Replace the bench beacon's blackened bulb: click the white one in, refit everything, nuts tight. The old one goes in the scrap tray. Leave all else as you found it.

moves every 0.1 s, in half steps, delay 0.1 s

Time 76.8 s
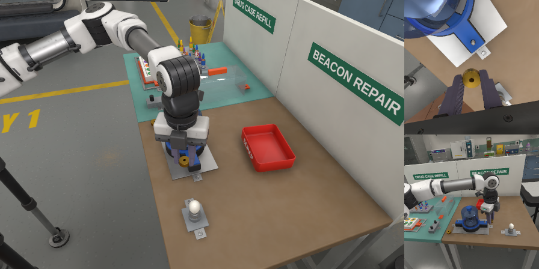C542 R488616351500600500598500478025e435559423

R486518470500538500500e514520486
R489524474500536502500
R492530483500536500500
R495538491500536500500
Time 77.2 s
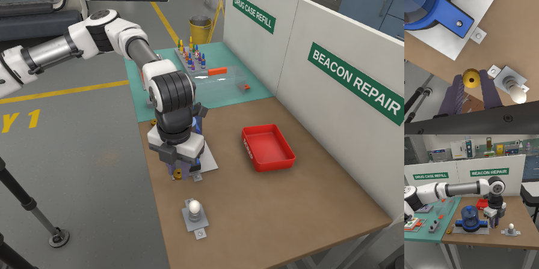C542 R486620346500600500589500455025e437562421

R498540498500532500500
R500536500500526500500
R500530500500518500500
R500526500
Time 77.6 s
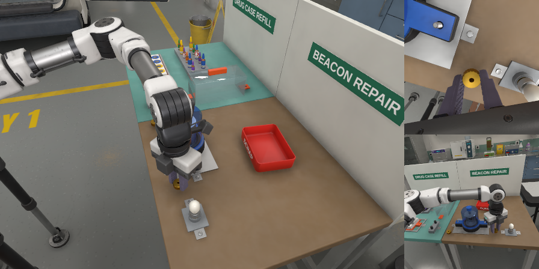C542 R485629345500600500577500436025e438568421

R500522500500502500515
R500514500
hold
hold
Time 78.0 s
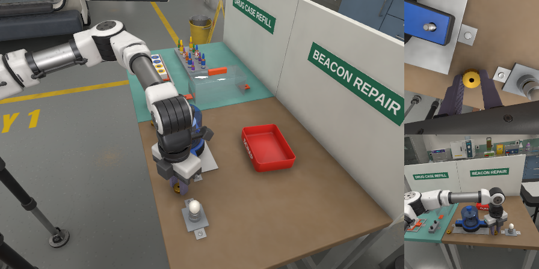C542 R485631345500600500576500435026e438569421

hold
hold
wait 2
R500474500
R500448500500504498500
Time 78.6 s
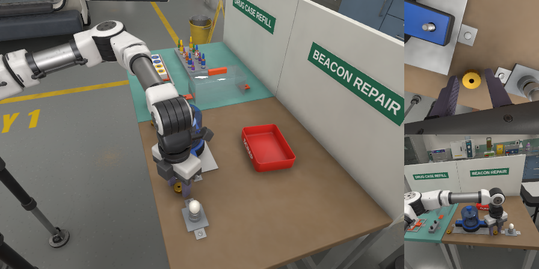C542 R485632345500600500576500435040e438570421

R502426500501514490500
R506416501505522480500
R506410501505528477500
R506412503505530477500
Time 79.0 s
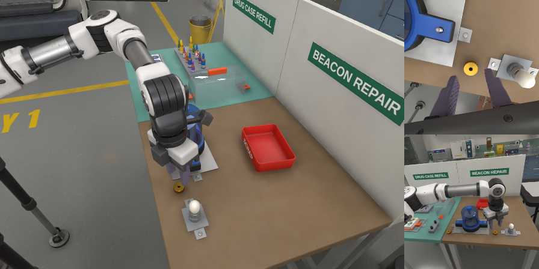C542 R486617345508600501570496428040e436561422

R505418511507528477500e478462515
R501428520509528477514
R500440532509528477500
R496452544509528477500
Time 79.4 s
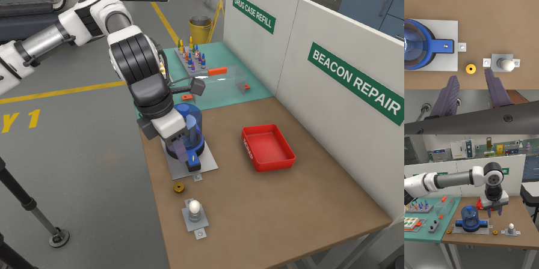C542 R487600347526597503551489415040e431552425

R492466557511528477500e454498558
R490476569513528478500e456528567
R489486579513528478500e447536573
R488492585515526478500e430526579
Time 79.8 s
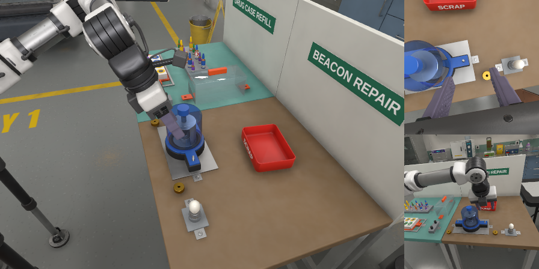C542 R485591361545589503527490404054e418554441

R486494585515526476500e421522574
R485494579513524478500e420526566
R489496563510518483500
R494498546508512489500
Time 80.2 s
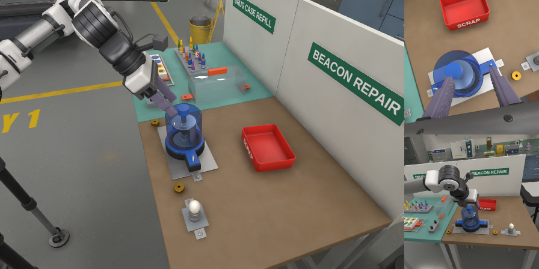C542 R482590377559581503509497401054e405558453

R497498524505508495500
hold
hold
hold
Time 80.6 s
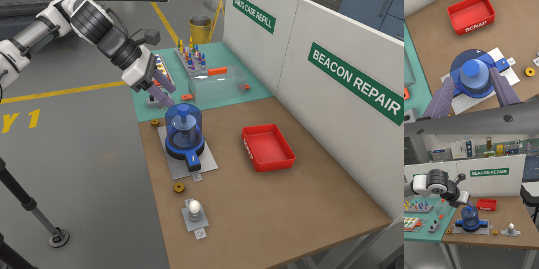C542 R481589384563577502503500400054e398561458

R510514501
R522526503
R530534504
R530536504
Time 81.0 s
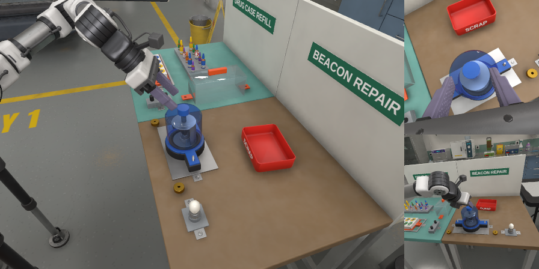C542 R484593384563578502503500400054e400563457

R524530501
R518522501
R508512499
hold
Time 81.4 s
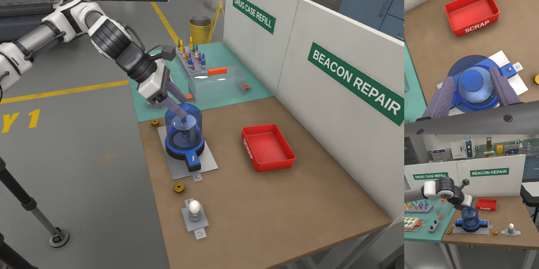C542 R489599384563578502503500400054e402565457

R500500500
R500500500500500500472
hold
R500500500
hold
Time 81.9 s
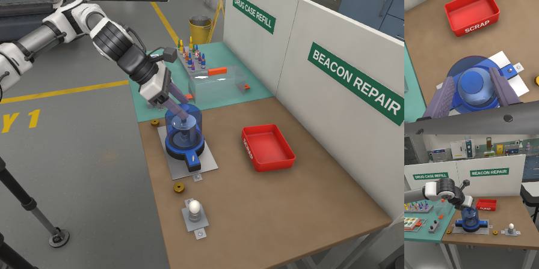C542 R489599384563578502503500400047e402565457

hold
R500500500500500500492
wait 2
R500486500
R500470500
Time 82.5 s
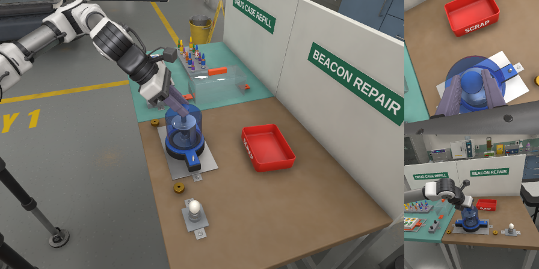C542 R489599384563578502503500400031e402565457

R500456500
R500448500
R500428500
R502412498
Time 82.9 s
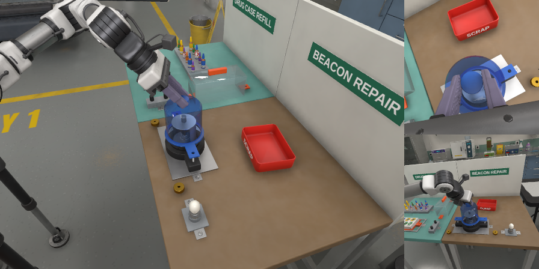C542 R489590384563578502503500400031e402561456

R512412484500502500500
R525424465500504498500
R540454443500510498500
R553484425500514500500
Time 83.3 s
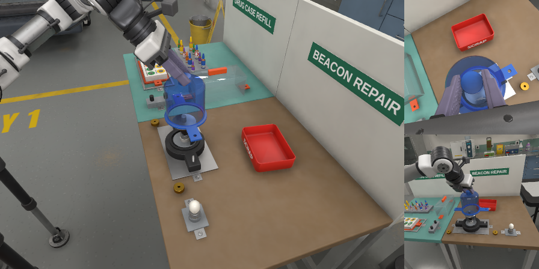C542 R492573381563578501501500400031e406552451

R560506416500514500500
R560514416500514498500
R558524419500514498500
R555536421500514498500
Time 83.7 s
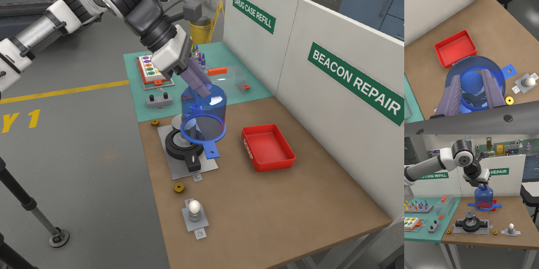C542 R504572364562578495491500400031e419550439

R553548425500514498500e556532447
R550556428500514500500
R548560430498512500500
R546562434498512500500
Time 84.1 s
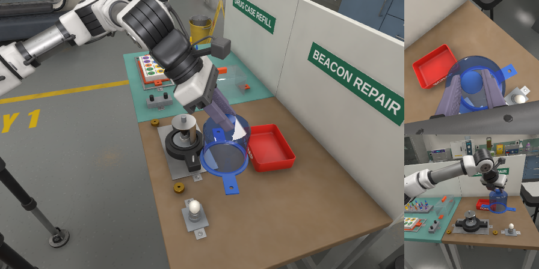C542 R516582347562578488481501402031e431556427

R538572447500510498500
R528578461500508498500
R515568478
R505550493
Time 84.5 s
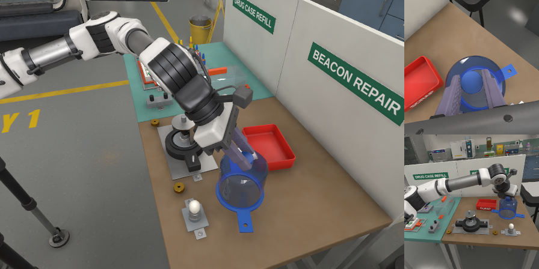C542 R524597335561578484474500404031e438564418

R500528498
hold
hold
hold
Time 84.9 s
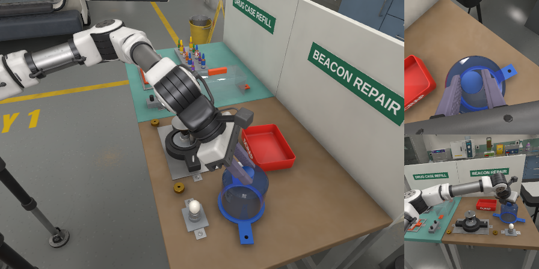C542 R525603334561577483473500404031e439567418

R498504500
R498510500
R500514502
R500514502500500500523
R500508500
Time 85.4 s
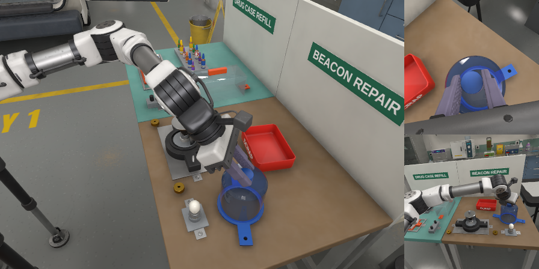C542 R525605334561577483473500404031e439568418

hold
hold
hold
hold
